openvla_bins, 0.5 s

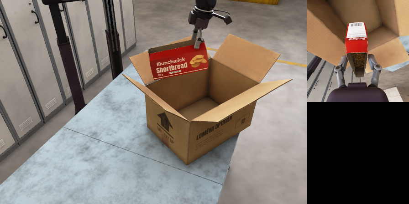R 151 -215 949, -15 79 59, 6 61 -79, 48. Camera 1687, -3 -79 -61

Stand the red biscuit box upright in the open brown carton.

169 122 135 130 89 72 141
